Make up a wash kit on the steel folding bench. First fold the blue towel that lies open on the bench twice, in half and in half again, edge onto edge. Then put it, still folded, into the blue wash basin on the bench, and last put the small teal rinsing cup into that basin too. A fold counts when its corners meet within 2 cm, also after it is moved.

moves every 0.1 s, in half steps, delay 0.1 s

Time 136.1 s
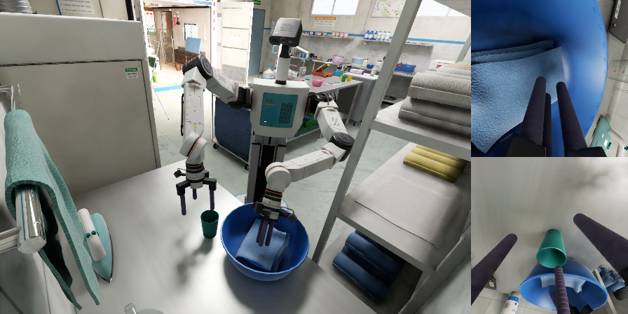C531 R471657415504599487470514594108e462544510 L533669384481582446463443427023e624612477

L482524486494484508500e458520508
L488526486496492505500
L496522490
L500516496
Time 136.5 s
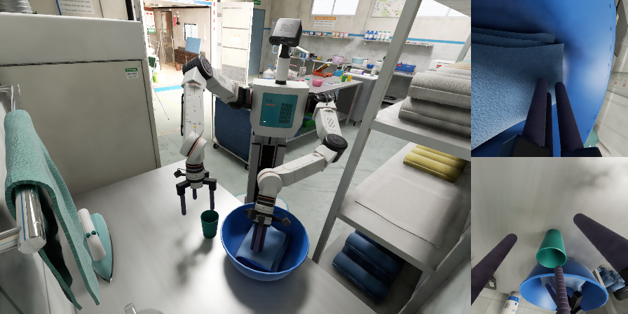C531 R471657415504599487470514594108e462545510 L528675380484578439480437425018e617615479

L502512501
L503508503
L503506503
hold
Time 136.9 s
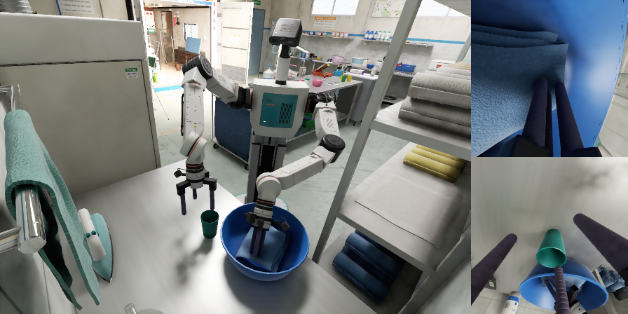C531 R471657415504599486470514594108e462545510 L528678379483577439480437425018e615616479

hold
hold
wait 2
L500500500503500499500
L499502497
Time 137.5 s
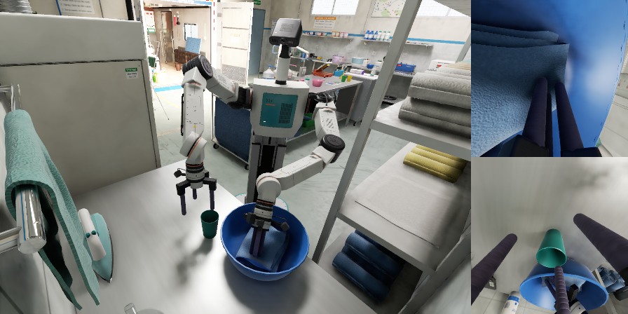C531 R471657415504599486470514594108e462545510 L528678379483577439480437425017e615616479

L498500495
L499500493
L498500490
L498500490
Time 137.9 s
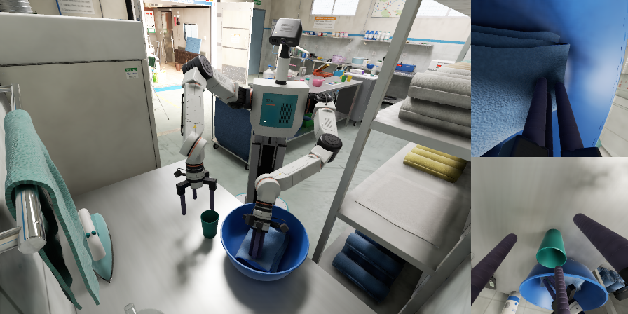C531 R471657415504599486470514594108e462545510 L527678377484578440480437425017e612615479

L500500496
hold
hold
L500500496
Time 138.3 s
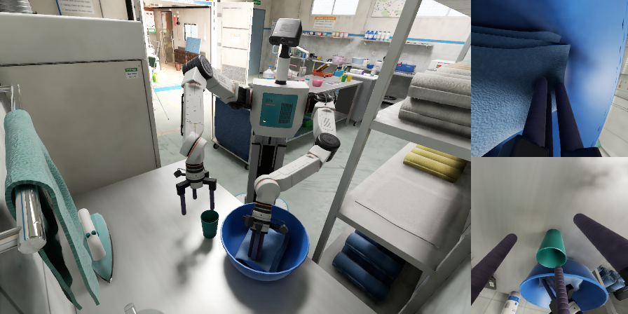C531 R471657415504599486470514594108e462545510 L526678376484578440480438425017e610615480

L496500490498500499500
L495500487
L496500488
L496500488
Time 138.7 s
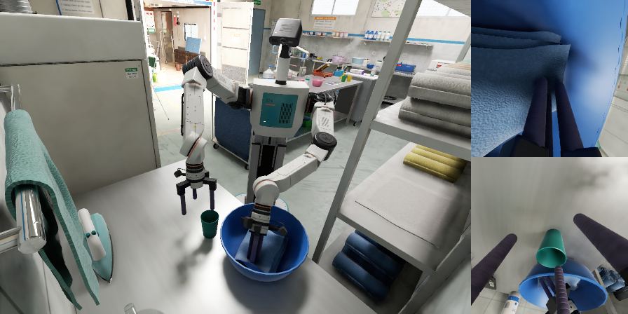C531 R471657415504599486470514594108e462545510 L525678374484578439479437425017e606614480

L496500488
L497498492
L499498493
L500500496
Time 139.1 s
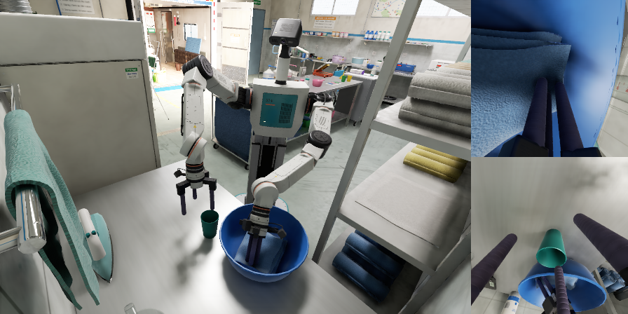C531 R471657415504599486470514594108e462545510 L524678371484578439479437425017e601613482

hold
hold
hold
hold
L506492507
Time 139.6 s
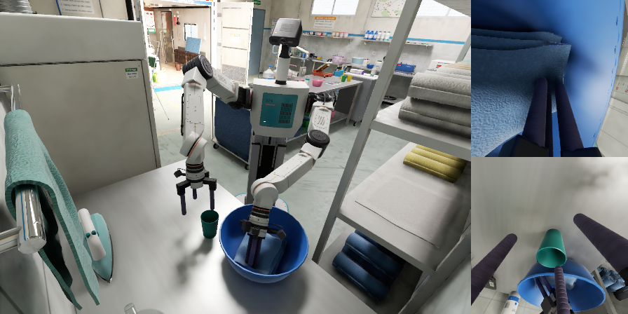C531 R471657415504599486470514594108e462545510 L524678370484578439480437425017e599613482

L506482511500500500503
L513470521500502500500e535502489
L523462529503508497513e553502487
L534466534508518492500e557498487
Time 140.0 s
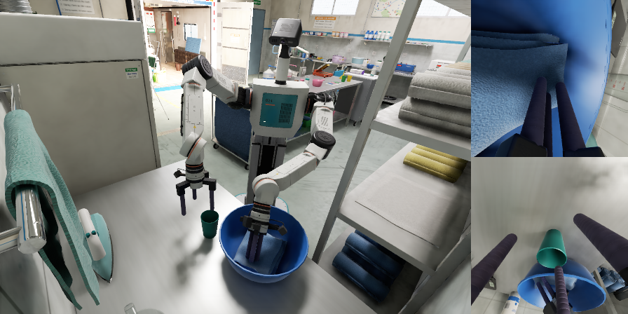C531 R471657415504599487470514594108e462545510 L525674373484578439478437425026e604612480

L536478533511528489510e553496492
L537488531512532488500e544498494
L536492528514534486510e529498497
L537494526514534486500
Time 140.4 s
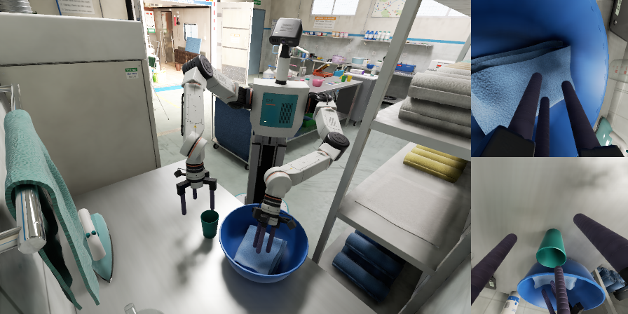C531 R472657415504599486470514594108e462544510 L532670378480583447461444427041e618612478

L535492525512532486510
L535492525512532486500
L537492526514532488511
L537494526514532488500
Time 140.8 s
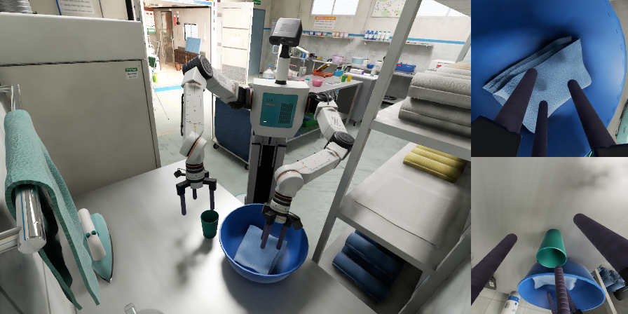C531 R471657415504599487470514594108e462545510 L540669384477590463436458436066e624610477

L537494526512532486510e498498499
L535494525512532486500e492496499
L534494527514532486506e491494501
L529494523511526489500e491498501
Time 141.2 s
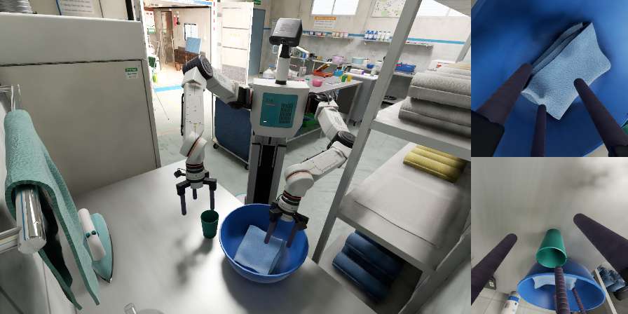C531 R471657415504599487470514594108e462545510 L547668389479595477418471451086e628609477

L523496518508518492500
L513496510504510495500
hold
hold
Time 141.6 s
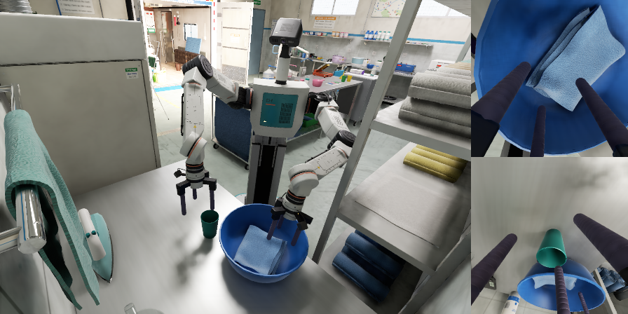C531 R471657415504599486470514594108e462544510 L551668392482597484411477460087e628609477

L495512511500498500489
L490526520502498501480
L489534521503498499500
L488532519502498501480
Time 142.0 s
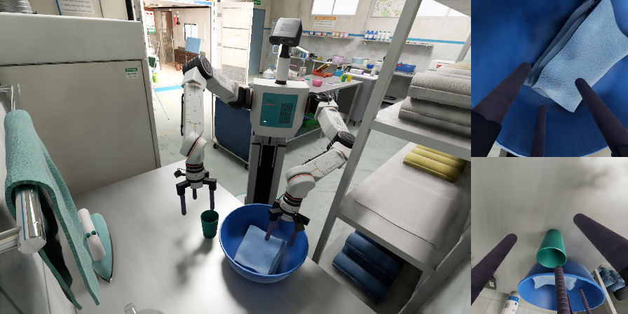C531 R471657415504599486470514594108e462544510 L549671394482597485411477459085e628610477

L493530512500498500500
L500526506500498500500
L501520503500496500500
L502516501500494500500e483514504
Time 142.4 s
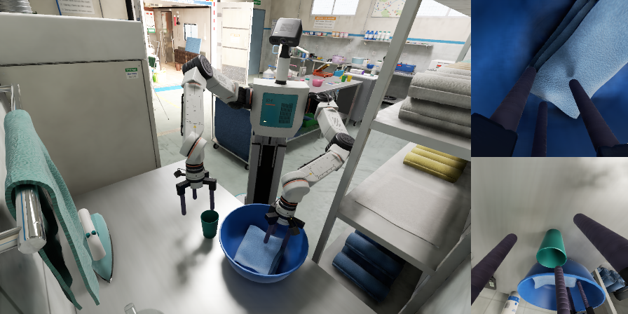C531 R471657415504599487470514594108e462544510 L547679396483597486412478457065e626612477

L502510501
L504506502
hold
hold
hold
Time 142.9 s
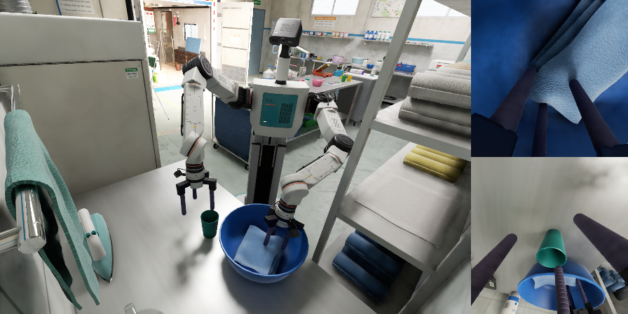C531 R471657415504599486470514594108e462545510 L547681396483597485413478456065e625614478

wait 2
L502502501499500502500
L502502501499500502496
L501502503499504502500
L500502504498508499492
L498500506498510499500
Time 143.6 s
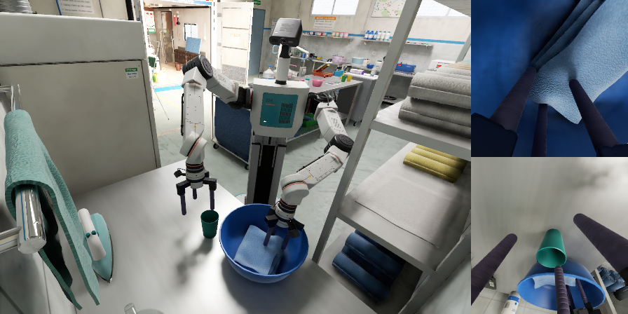C531 R471657415504599486470514594108e462545510 L547681396482597485413477457065e626614478

L497500507498510499500
L497500507497510501500
L497500507497512501497
L497500507498512499500
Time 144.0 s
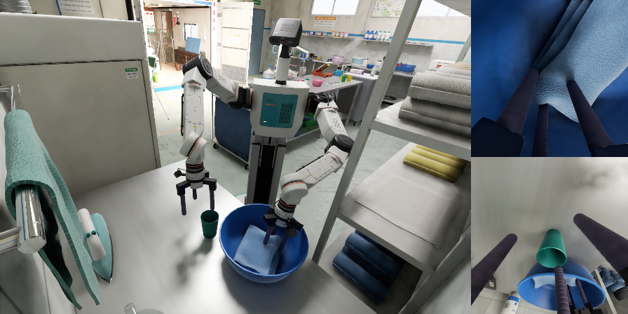C531 R471657415504599487470514594108e462545510 L547681396482597484410478463057e627614478

L498500506498510499500
L500500506498508499500
hold
hold
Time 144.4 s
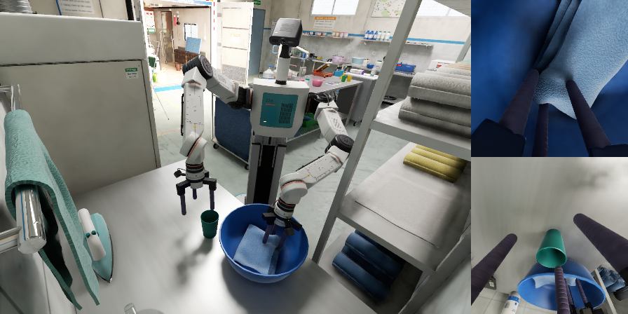C531 R471657415504599486470514594108e462545510 L546681397482597484407478471054e627614478

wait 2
L500496504500502500500
L500488504502504501504
L502478505502506501500
L505470504501506503519e498496499
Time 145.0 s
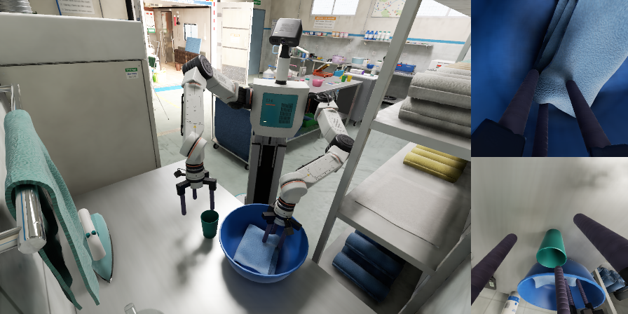C531 R471657415504599487470514594108e462545510 L546680397481597485407478472055e627614478

L510462496501502503500e491494496
L513458484504496502514
L513456479504494502500
L512460481502494501500
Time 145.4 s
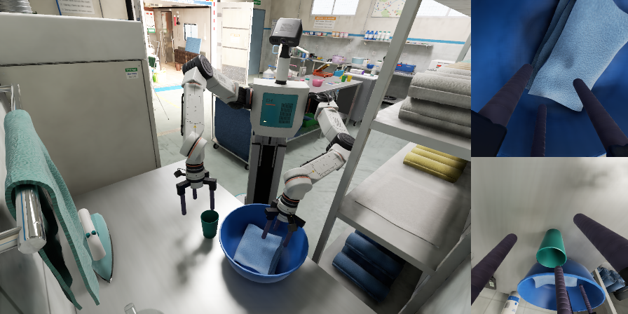C531 R472657415504599486470514594108e462544510 L547673396480597486407477473086e627611477

L510476491
L507490499500498500500
hold
hold
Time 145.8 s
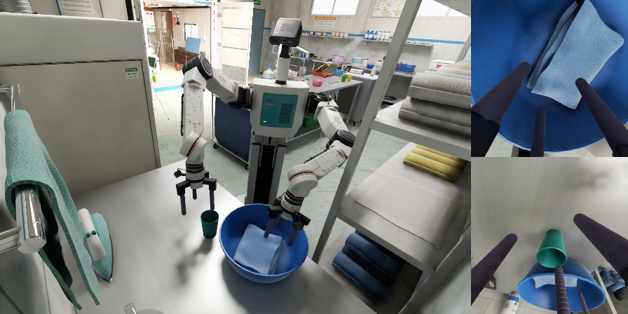C531 R471657415504599487470514594108e462545510 L549668393480597487407477470087e626608476

R504494500502496501500 L501474509500500500503
R510490498501490503497 L499446517500500500506e503484497
R517488496503484503500 L501418522e509472495
R519486495503480503500 L502404527500500500509e510464496
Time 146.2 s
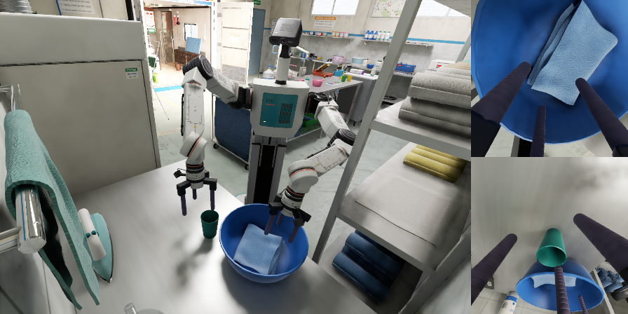C531 R472657415504599487466513593108e463545509 L549662394480597487408477470087e628606476

R518486494503480503500 L503394529e512456496
R515490495504480502500 L501394533500500500510e509450495
R515494495504482502500 L502394536e508452497
R515500495503482503500 L507396540e512452498
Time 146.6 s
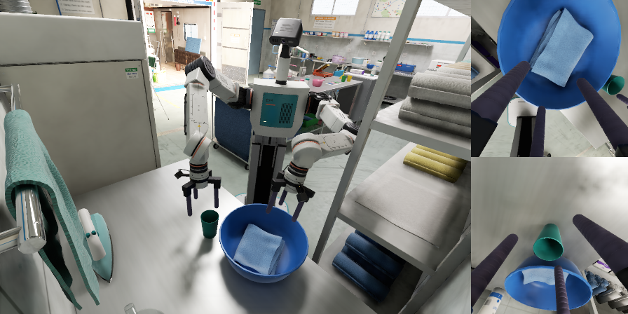C531 R475654413504599490454510588105e465546507 L549644399480597486408477470090e633597475

R516500494503482503500 L508398542e509446499
R515500495504484502500 L509396541503500499503e507444505
R514502497504484502500 L509398541e502446505
R514500497503484503497 L507396540e501442507
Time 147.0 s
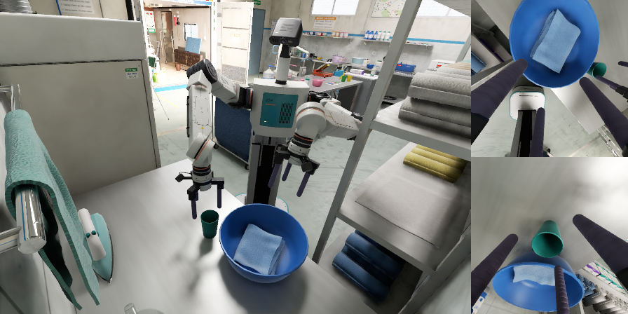C531 R479655411503600494441507581105e467548504 L550619408480597486408477469100e637585476

R515500495501484503500 L506396542e501440509
R515502495501484503500 L509398541500500500503e498442510
R515500495504484502500 L507398540e496438514
R515500495504484502500 L506398542e492440514
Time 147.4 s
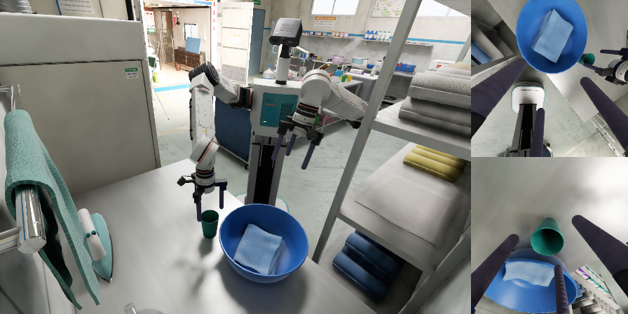C531 R481656410502600496433504574102e470550502 L551599416481597486408477469102e639572478

R512502496503484503500 L507400540
R512500496501484503500 L506404537
R512500498502488501500 L507424531
R509500499502492501500 L505446524500500500503
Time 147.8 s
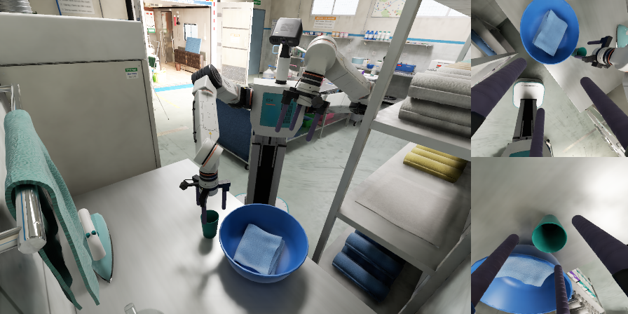C531 R484656408500600499423501564102e473552499 L552575425480597486408477469103e638557482

L504472512e488492504
R502498501
hold
hold
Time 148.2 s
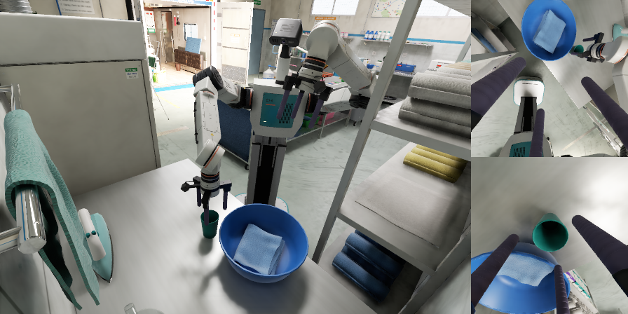C531 R485657408500600500420500561102e474553498 L553567428480597486408477470106e637553484

hold
hold
hold
hold
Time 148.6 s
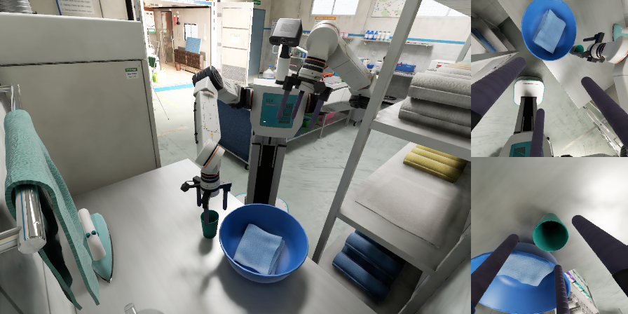C531 R485656408500600500421500561102e474553499 L553567427481597486408477469106e637553484

R501520503499486502503
R503542503499474502505
R503554503500468500500
R501554503500466500500
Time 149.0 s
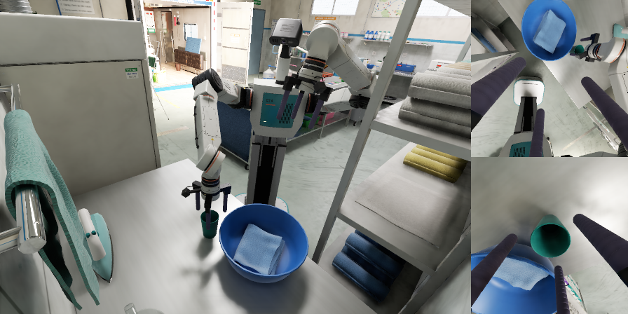C531 R485663408500600500413500550107e474556498 L553567427481597486408477469106e637553484

R503552503500468500500
R503542503500474500500
R501522503499484502500
R501504503
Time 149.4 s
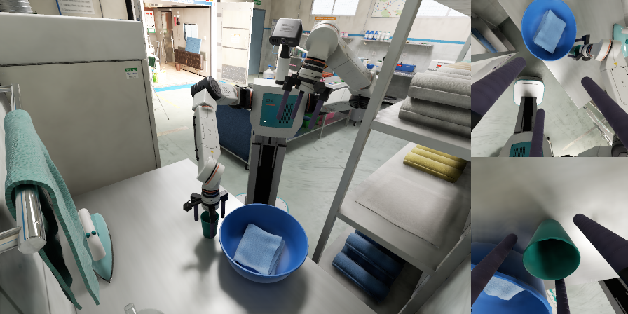C531 R485674408500600501405499530107e473563495 L553568427481597486408477469106e637553484

R503496503498500499500
R501496503498500499478
R501496503500500500500
hold
